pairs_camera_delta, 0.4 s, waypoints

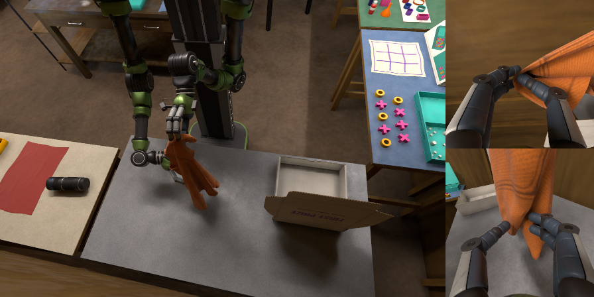R -142 121 1095, 81 57 -15, -59 74 -33, 30, tips 0 -24 145, 12 23 146, -12 23 146. L -138 -32 739, -15 88 -45, 26 48 84, 0, tips 0 4 141, 12 -6 144, -12 -5 144. Base. Camera 1943, -9 -47 -88

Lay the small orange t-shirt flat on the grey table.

R: position x=+11 y=+7 z=-14 grip=+1 thumb thumb_x=+0 thumb_y=+0 thumb_z=+0 middle middle_x=+0 middle_y=+0 middle_z=+0 | L: position x=+0 y=+0 z=+0 thumb thumb_x=+0 thumb_y=-17 thumb_z=-10 index index_x=+0 index_y=+15 index_z=-8 middle middle_x=+0 middle_y=+15 middle_z=-8 | base forward=+0 left=+0 turn_left=+0.0
